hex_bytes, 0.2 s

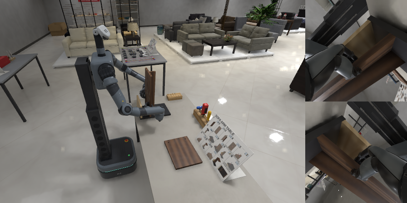R -41 914 1300, 6 -1 100, -100 3 6, 14, tips 18 33 123, 25 63 124, 6 63 124, -14 60 120. L -86 915 1467, 50 0 -87, 86 -2 50, 13, tips 18 -32 123, 25 -61 125, 6 -61 124, -14 -59 120. Base. Camera 1799, -1 56 83, 100 1 0

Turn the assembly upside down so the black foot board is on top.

6FF73682680778E69DFF08008008007FF7F37F58008008008008008006F68B284F7F879896AFFD800800800800800800800800800800800800800800800
